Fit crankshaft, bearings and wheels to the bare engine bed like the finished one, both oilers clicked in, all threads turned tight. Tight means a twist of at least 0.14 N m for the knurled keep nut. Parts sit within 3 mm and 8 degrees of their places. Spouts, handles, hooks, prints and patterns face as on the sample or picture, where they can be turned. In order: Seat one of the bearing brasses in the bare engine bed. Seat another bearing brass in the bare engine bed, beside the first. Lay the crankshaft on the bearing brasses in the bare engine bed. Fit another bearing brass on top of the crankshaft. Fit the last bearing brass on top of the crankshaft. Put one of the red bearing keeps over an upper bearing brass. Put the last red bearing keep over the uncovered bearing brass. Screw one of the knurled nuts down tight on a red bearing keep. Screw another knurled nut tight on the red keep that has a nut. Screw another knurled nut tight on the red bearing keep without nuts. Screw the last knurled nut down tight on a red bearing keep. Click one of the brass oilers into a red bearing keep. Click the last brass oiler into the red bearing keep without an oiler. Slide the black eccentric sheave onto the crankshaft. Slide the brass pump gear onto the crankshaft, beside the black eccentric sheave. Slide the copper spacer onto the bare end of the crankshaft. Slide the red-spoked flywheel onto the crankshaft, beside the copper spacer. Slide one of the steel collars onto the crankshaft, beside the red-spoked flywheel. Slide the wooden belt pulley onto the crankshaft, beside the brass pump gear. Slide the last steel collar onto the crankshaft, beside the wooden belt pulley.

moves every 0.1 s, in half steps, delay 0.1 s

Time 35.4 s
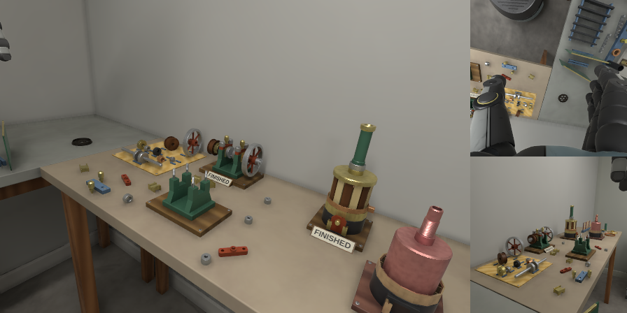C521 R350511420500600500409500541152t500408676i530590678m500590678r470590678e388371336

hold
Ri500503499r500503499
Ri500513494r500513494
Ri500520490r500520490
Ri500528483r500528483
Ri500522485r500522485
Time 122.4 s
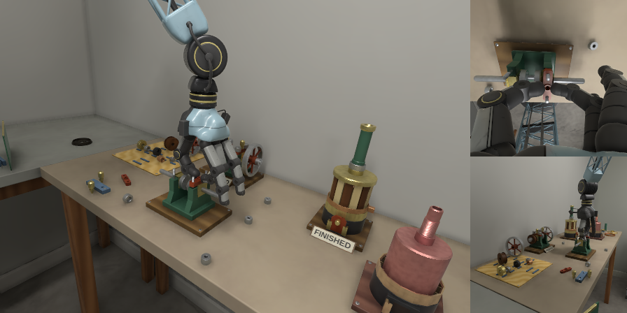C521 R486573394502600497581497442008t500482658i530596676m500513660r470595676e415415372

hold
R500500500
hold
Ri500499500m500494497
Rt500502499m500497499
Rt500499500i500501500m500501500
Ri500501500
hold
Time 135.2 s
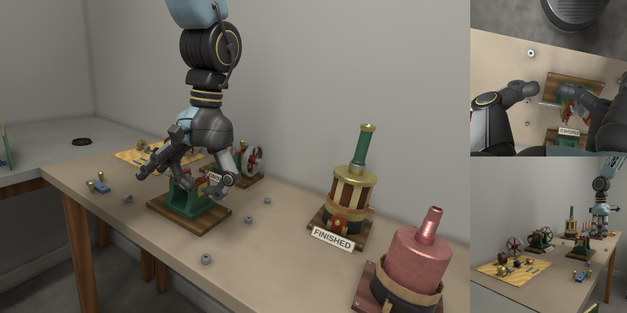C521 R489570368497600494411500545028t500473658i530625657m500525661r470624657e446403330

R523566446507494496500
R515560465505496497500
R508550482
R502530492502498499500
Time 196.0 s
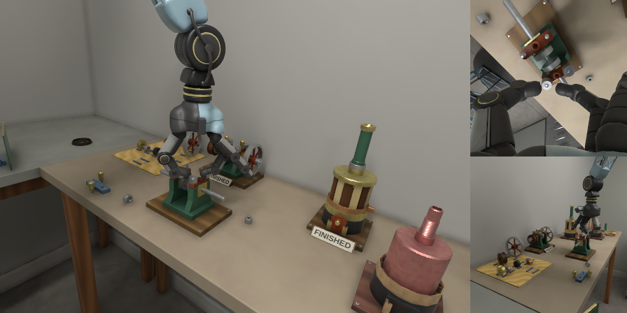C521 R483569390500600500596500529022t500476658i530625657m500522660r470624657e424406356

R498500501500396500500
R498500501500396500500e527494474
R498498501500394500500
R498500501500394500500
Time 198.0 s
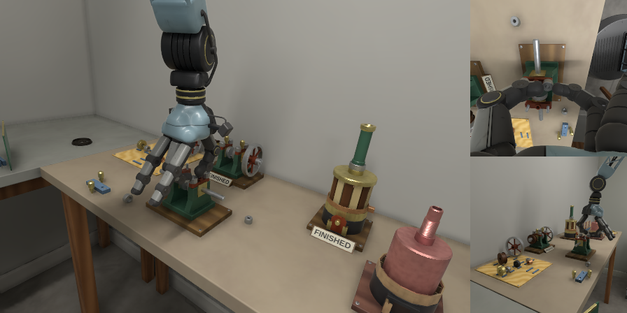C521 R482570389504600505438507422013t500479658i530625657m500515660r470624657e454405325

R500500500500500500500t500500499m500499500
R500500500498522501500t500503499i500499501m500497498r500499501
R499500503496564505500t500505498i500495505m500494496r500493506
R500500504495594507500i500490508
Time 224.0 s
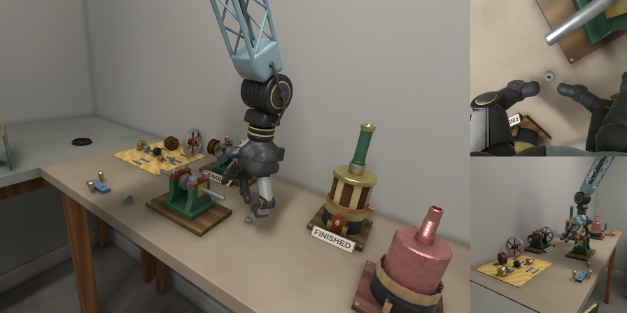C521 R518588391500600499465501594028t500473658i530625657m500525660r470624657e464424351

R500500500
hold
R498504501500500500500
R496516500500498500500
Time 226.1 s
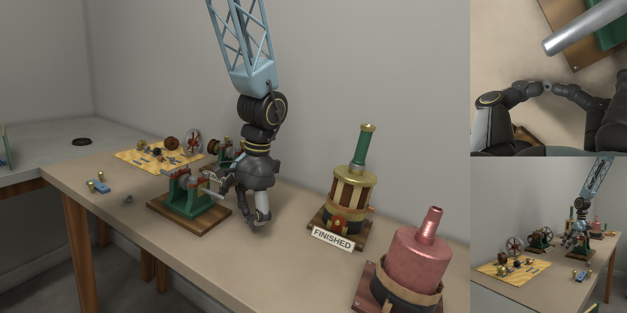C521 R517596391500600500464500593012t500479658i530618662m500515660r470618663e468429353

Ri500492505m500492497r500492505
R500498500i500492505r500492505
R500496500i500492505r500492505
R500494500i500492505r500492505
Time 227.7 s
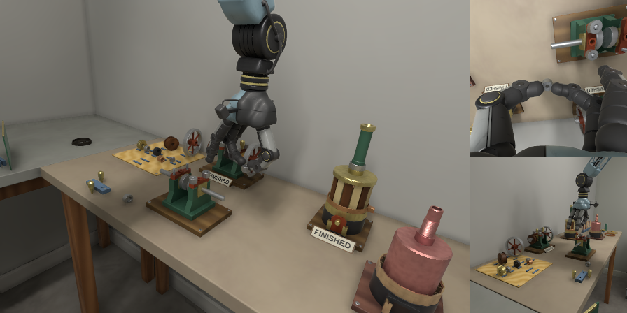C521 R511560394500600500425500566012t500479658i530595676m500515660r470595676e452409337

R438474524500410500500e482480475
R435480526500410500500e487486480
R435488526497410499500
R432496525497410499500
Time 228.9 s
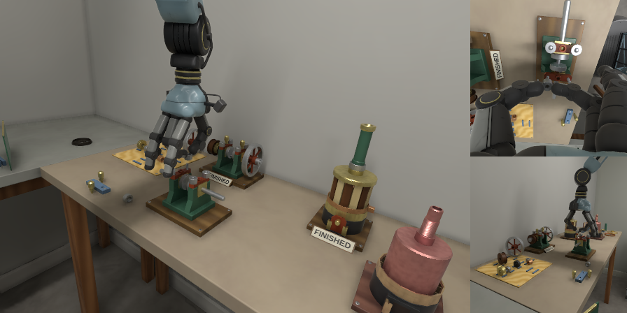C521 R476563407501600500447501415012t500479658i530595676m500515660r470595676e452408334

R502500499502500499500
hold
hold
R500502500
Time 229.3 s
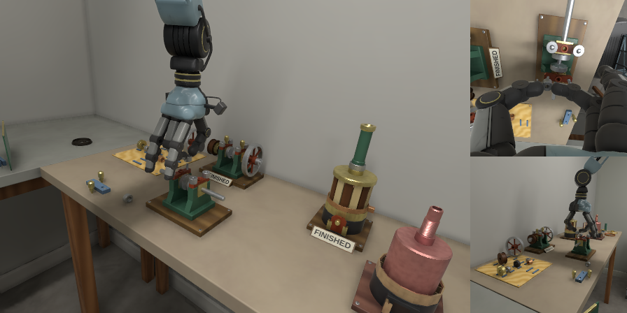C521 R476564407501600501448501415012t500479658i530595676m500515660r470595676e452408334

R498506501498500501500
R498510501496500500500
R498510501
R498510501
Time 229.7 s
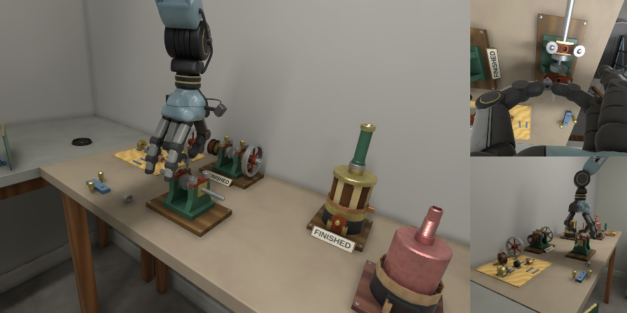C521 R476566407501600499448500415012t500479658i530595676m500515660r470595676e453409335

R499510498
R500512500
R500512500
R500510500
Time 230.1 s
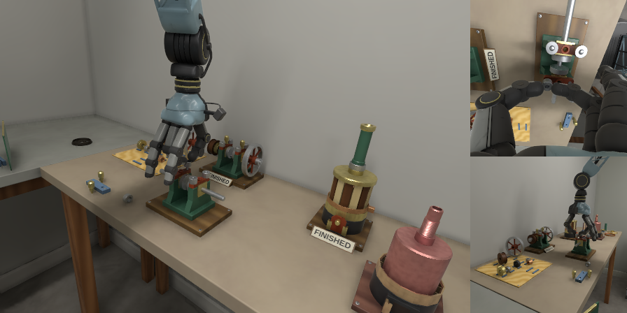C521 R475568407501600499448500415012t500479658i530595676m500515660r470595676e454410337

R500508500
R500506500
R500500500
hold
hold
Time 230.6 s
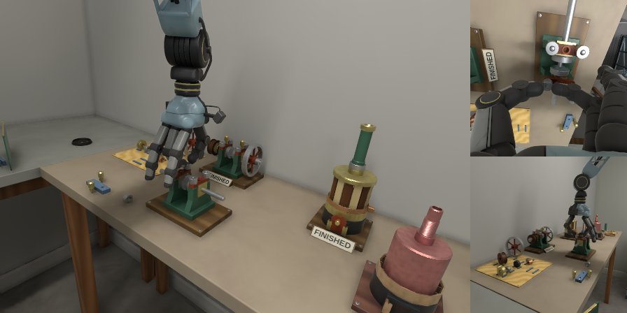C521 R475569407501600499448500415012t500479658i530595676m500515660r470595676e455411338

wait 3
R500500500500508500500
R500500500501542502500
R498500501501580502500
R499500503500600500500
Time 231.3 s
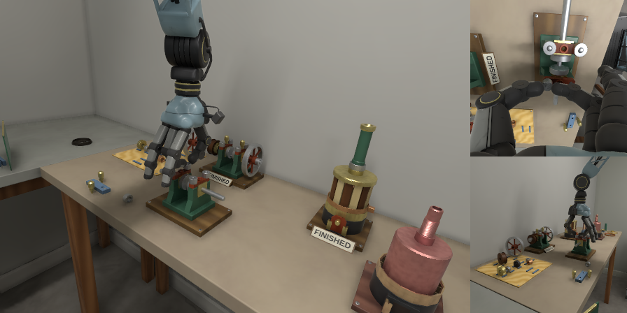C521 R475569407501600499437500422012t500479658i530595676m500515660r470595676e454410338

R499500503500606500500
R499500503502606499500
R501500502502606499500
R501500502500606500500
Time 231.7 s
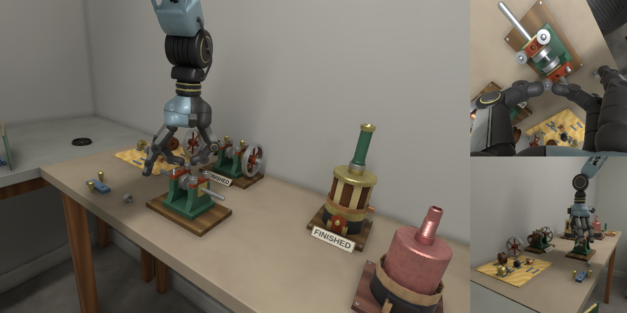C521 R475570408500600499401500488012t500480658i530595676m500515660r470595676e446409344

R501500502500606500500
R501500502500606500500
R503500501500606500500e462500530
R503500501500604500500
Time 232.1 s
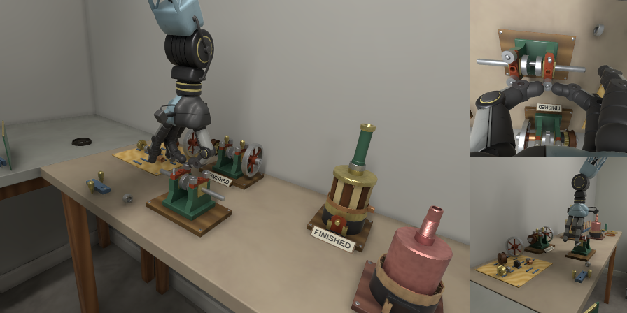C521 R475570408500600500423500563012t500480658i530595676m500515660r470595676e439408349

R503500501496600497500
R503500501493596499500
R504502503491596500500
R504502500488596499500
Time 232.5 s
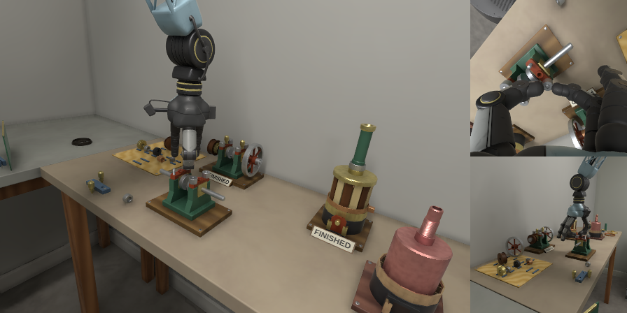C521 R476569408500600498479502598012t500480658i530595676m500515660r470595676e431409356

R504502500491600500500
R504502498496606502500
R503502496502608499500e472504520
R503500496505608493500
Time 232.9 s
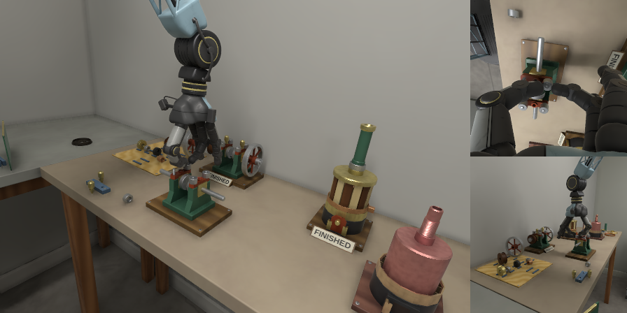C521 R476570408495600494560508580012t500479658i530595676m500515660r470595676e425411363

R500500496503604489500
R500500496503600489500
R501500497502596492500
R499500498501594493500
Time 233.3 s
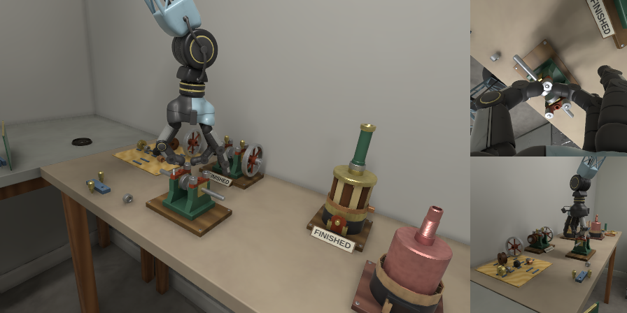C521 R477569408499600500599501514012t500479658i530595676m500515660r470595676e416411367

R499502498496592493500
R497502499493588490500
R497502499492584489500e425538554
R500502500493584490500
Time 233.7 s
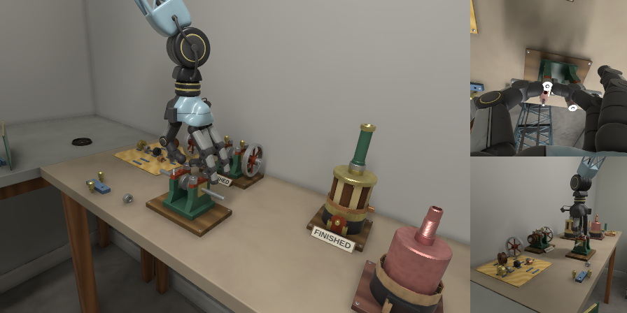C521 R476569408504600498585496447012t500480658i530595676m500515660r470595676e405414374

R500504500495594496500
R499504498500602500500
R499502498503606501500
R499502498503606501500
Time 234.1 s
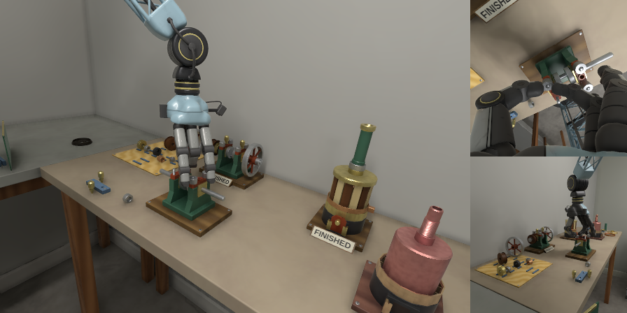C521 R476569408503600492531491405012t500480658i530595676m500515661r470595676e393423384

R499502498506608499500e473532530
R499502498510608497500
R500502500507602496500
R500502500502596499500
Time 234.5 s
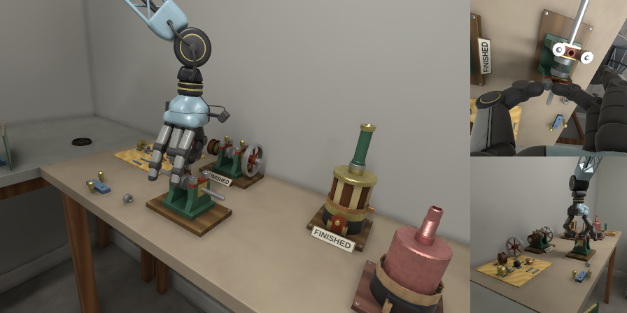C521 R476569408499600496461496408012t500480658i530595676m500515660r470595676e387429390

R500502500500566500500e476530520
R500502500500526500500
R500502500500504500500
hold
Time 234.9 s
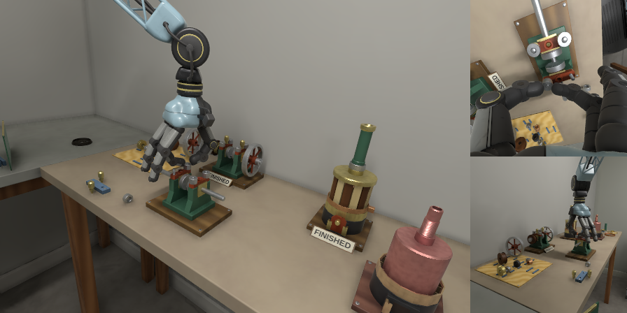C521 R476569408499600499417498445012t500480658i530595676m500515660r470595676e383434393

Rt500504498
Rt500502499m500497498
Rt500499500m500500501
Rm500501500
hold
Rt500498500m500502500
Rt500497500m500503500
Rt500498500
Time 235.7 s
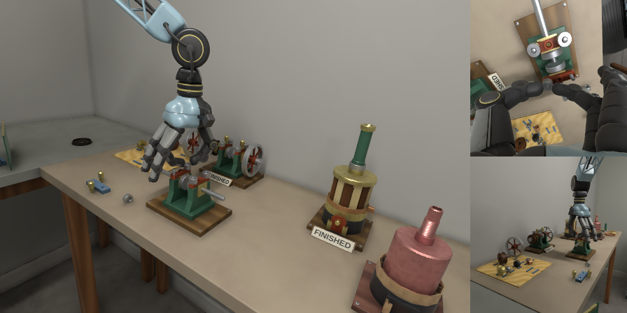C521 R476570408499600499417498445014t500478658i530595676m500516660r470595676e383434393

Rt500501500i500513493r500513493
R502498499500472500500t500499500i500517491m500504500r500519489
R501496497500434500500i500517490r500523485
R501496497498410501500t500498500i500515489r500516489
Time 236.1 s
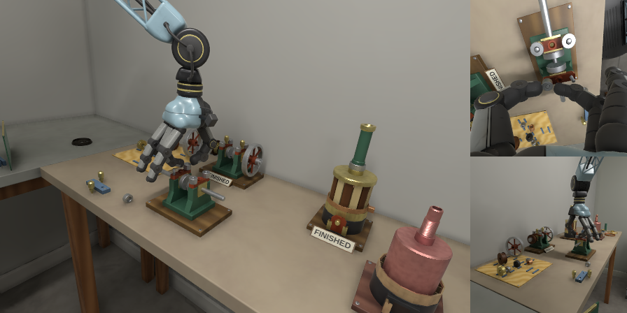C521 R476570408499600498421498438018t500478658i530605671m500519660r470605671e384434393

R502498499493398504500i500512491r500511491
R501498502490392503500i500510492r500506495e524480485
R503500501492392502500
R500500500496394500500i500502498r500502498
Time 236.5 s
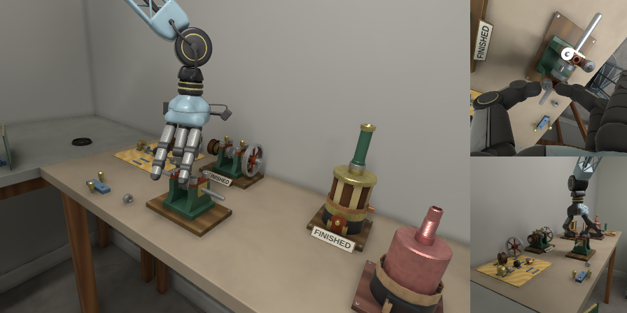C521 R476569407499600493484493402022t500476658i530623659m500521660r470622659e390427388

R500500500496394497500i500502498
R500498500499396498500
R500498500504406503500i500503497
R504498500507414508500
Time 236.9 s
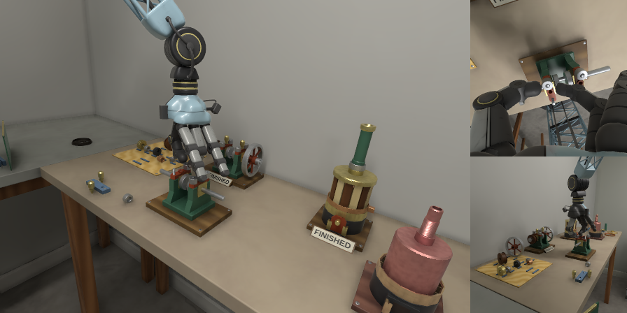C521 R476569408506600493566491426022t500476658i530622659m500522660r470624657e396420380

R504498500507416510500
R500498500506412511500
R500498500503410510500
R501500502500408509500
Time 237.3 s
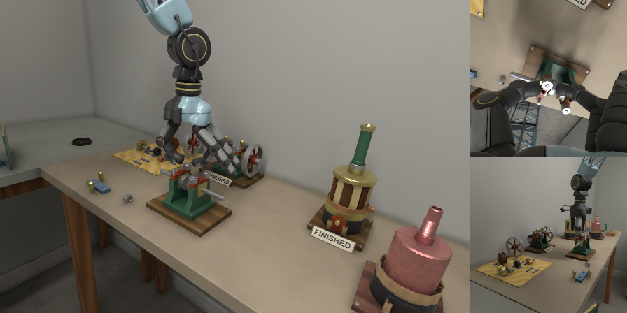C521 R477569408501600500598499482022t500476658i530622659m500522660r470624657e410412370

R501500502499404507500e546496480
R501500502498400508500
R499500503494398510500
R499502503493394508500
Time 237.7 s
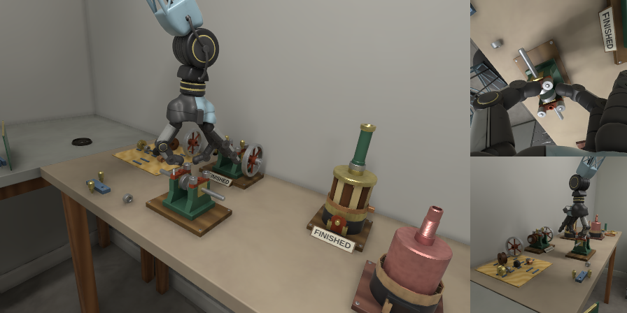C521 R476569408497600498590504544022t500476658i530622659m500522660r470624657e420411365

R499500503497392504500
R498498501503394501500
R496498497508400498500
R496500497511402499500
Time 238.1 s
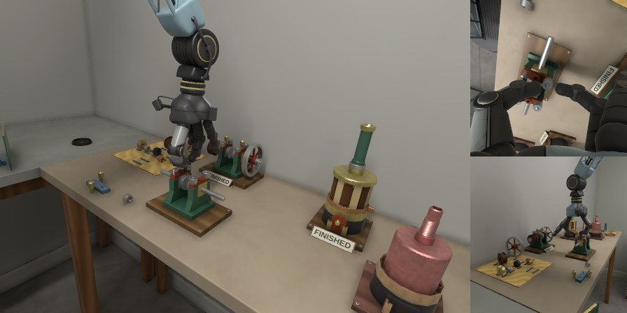C521 R476569409498600494521507598022t500476658i530622659m500522660r470624657e427410361

R497498499510404501500
R499500498508404502500
R500500500504402503500e532498471
R499500498501400502500
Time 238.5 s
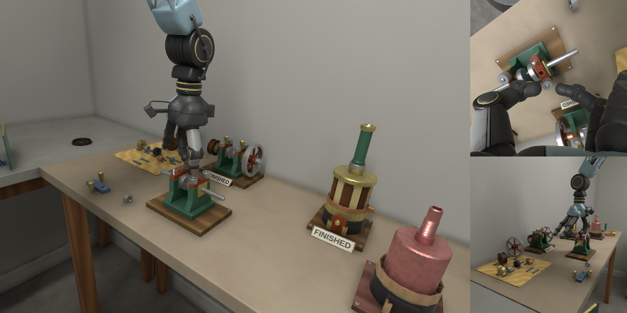C521 R476569408500600500450500587022t500476658i530622659m500522660r470624657e434408353

R497500499500400500500
R498500496500400500500
R498500496500400500500
R499500498500400500500
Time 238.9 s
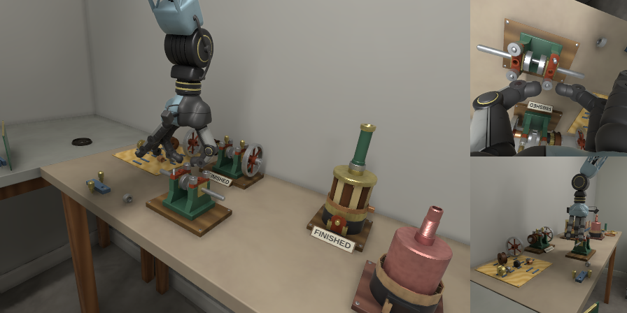C521 R475569408500600499404500528022t500476658i530622659m500522660r470624657e440408348

R501500497500400500500
R501500497500400500500
R501500497500400500500t500503500i500503497m500498500
R502502499500400500500t500505500m500495500
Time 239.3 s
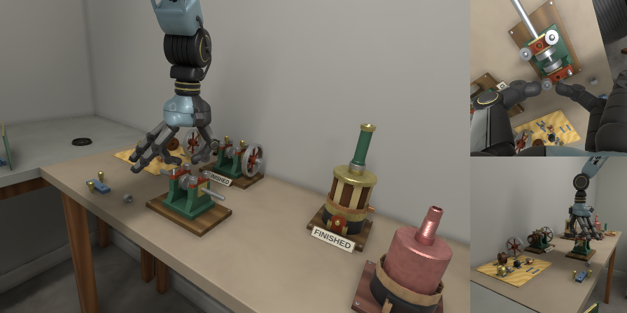C521 R475569407500600499411500454022t500476658i530622659m500522660r470624657e448409342

R502504499500406500500
R502502499500442500500t500504500i500503497m500495500
R499500498501480502500t500499500m500495500
R497500499m500495500
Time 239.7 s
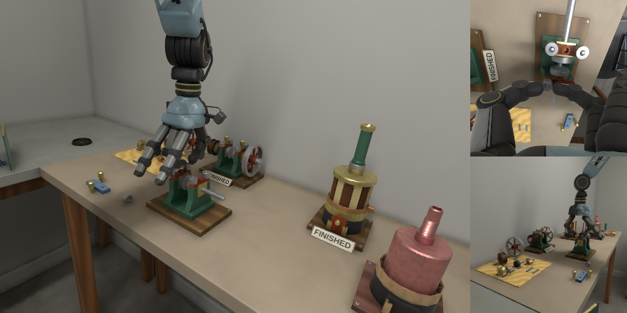C521 R476569407501600500448500415013t500479658i530621660m500516660r470624657e455411337

Rt500498499m500495500
R500500500500506500500t500501499m500499499
R501500502500538500500t500503499i500503498m500497498r500498502e478494519
R499500503500578500500t500505498i500499501m500494496r500494505
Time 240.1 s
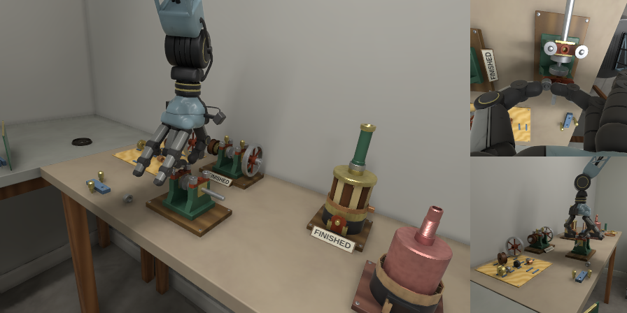C521 R475570407500600500444500417012t500478658i530621660m500513660r470624657e456411336

R497500504500598500500t500505498i500494505r500493506
R497500504500602500500t500505498i500492506m500492496r500492506
R499500503500602500500i500491507r500492506
R500500504500602500500i500493505r500492506
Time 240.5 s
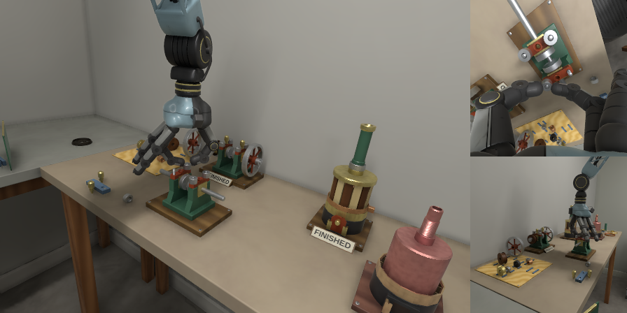C521 R475570407500600500406500465012t500479658i530617664m500514660r470618663e448409342

R500500504500602500500i500492505r500492505
R502500504500604500500r500492505
R502500504500606500500i500494504m500492496r500492505
R504500503500606500500i500493504r500492505
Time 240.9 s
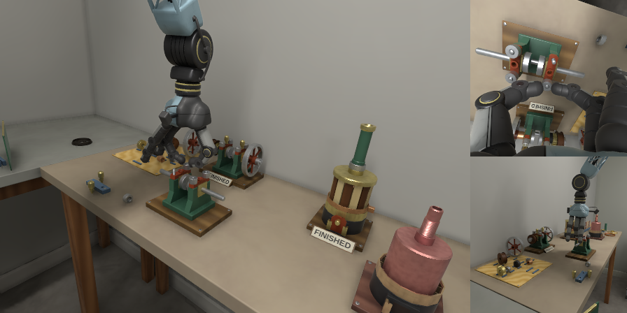C521 R475570408500600500413500550012t500479658i530606671m500514660r470607670e440408348

R504500503498604501500i500494503r500492504
R504500503497600499500i500497501r500493504
R503502501495598498500i500497501r500494503
R504502500490598499500i500496502e458512545
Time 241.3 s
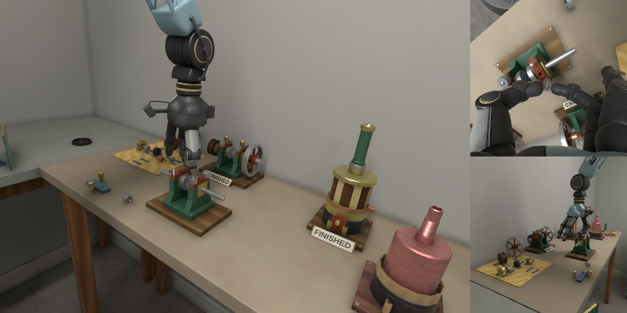C521 R475570409500600499473501596012t500479658i530600674m500514660r470598675e433408354

R504502500488596499500
R504502500489598501500i500496502
R505502497495606503500
R504502495500610500500
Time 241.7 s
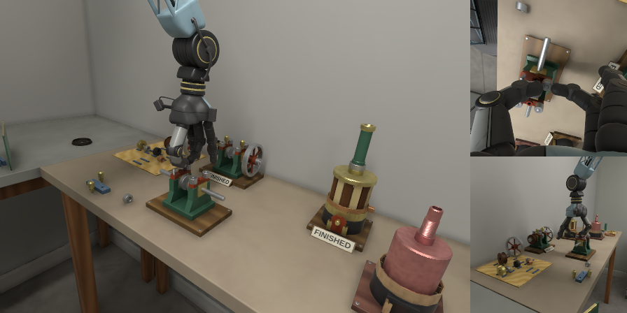C521 R476570409496600493546508589012t500479659i530596676m500514660r470595676e426411363

R502500495503608494500
R501500493504604491500
R499500494503600489500e450500518
R499500494501596490500
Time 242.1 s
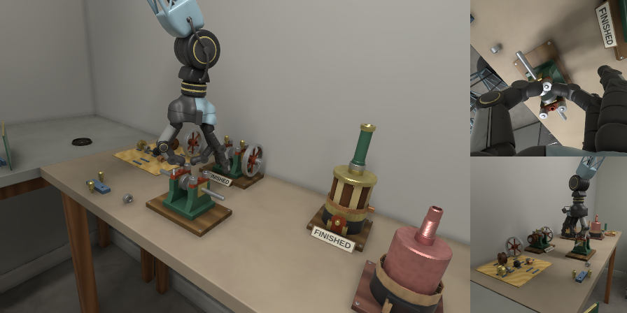C521 R477570408496600499593504537012t500479659i530595676m500514660r470595676e420411366

R498502496500594491500
R498502496498594492500
R498502496495590491500
R496502497493584490500e426534549
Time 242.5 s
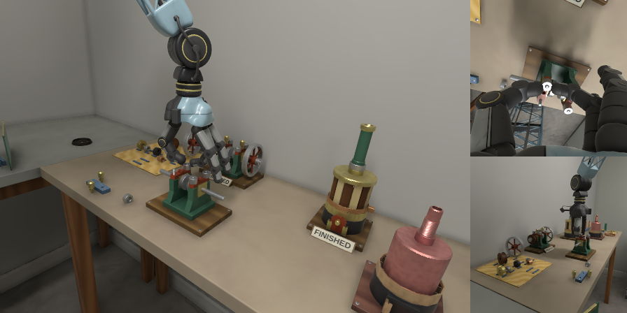C521 R477569408503600499591497459012t500479658i530595676m500514661r470595676e409413371

R497502499492584489500
R497502499494592494500
R499502498499600498500
R498502496503604501500
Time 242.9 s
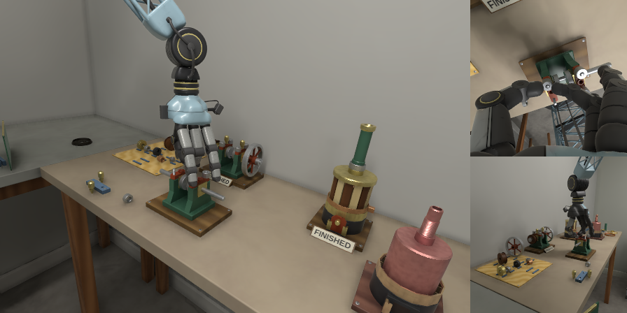C521 R477569408505600492553491416012t500479658i530595676m500515661r470595676e395421382

R498502496503606501500
R497502499506608499500
R497502499510610497500e471526522
R497502499508604498500
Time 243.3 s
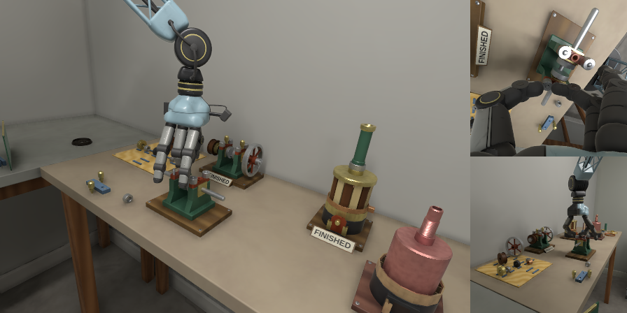C521 R476569407499600495467495406012t500479658i530595676m500515661r470595676e389428388

R498502501504596498500
R498502501500576500500
R498502501500538500500
R500502500500510500500
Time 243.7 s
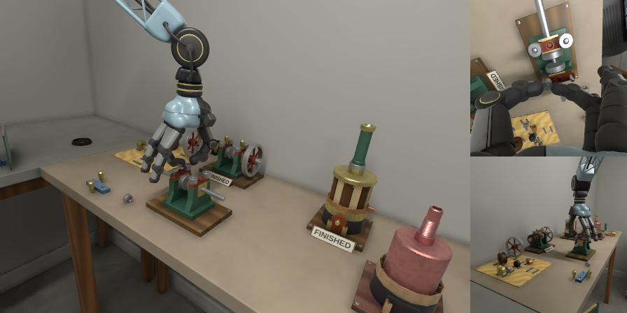C521 R476569407499600499419498441012t500479658i530595676m500514661r470595676e383434393

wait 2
Rt500503499m500496498
Rt500501500m500499500
Rt500499500m500501500
hold
Rt500498500m500502500
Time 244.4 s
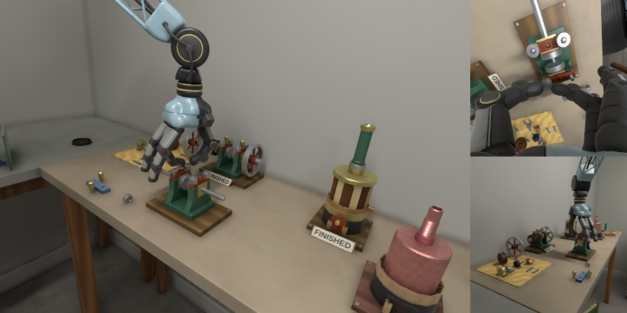C521 R476569407499600499416498445012t500479658i530595676m500514661r470595676e383434393

R500500500t500498500m500502500
Rt500498500i500502499m500503500r500502499
Rt500500499i500515492m500503500r500515492
R500500500500482500500t500499500i500518489m500504500r500522487e502498499
R502498499500446500500t500498500i500516490m500504500r500522486
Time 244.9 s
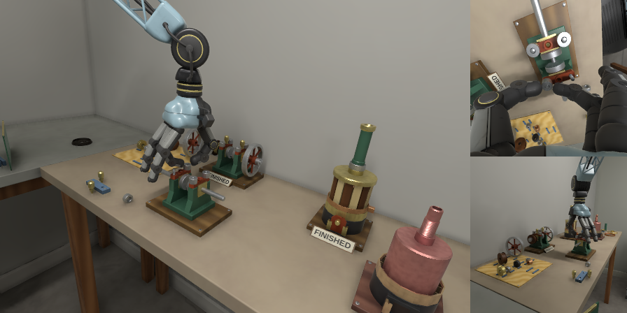C521 R476570408499600499417498445017t500477658i530599675m500518661r470599675e383434393

R502496499498416501500t500499500i500515489r500514490
R502496499495402503500i500512491r500509493
R503498501490396503500i500509493
R501500502492394502500r500503497e520480482
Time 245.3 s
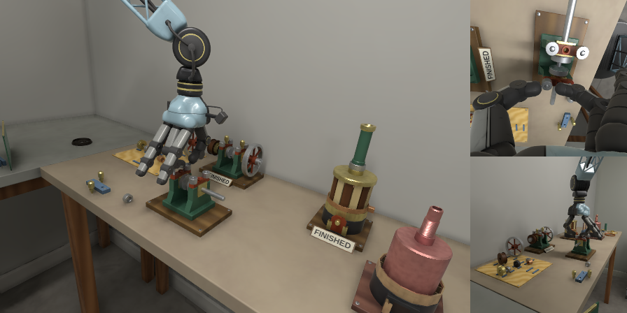C521 R476569407499600496458496409022t500476658i530620661m500521661r470621660e388429389

R500500500494394501500i500502498r500503497
R500498500496396500500
R502498499497396499500r500504496
R502500499503402501500
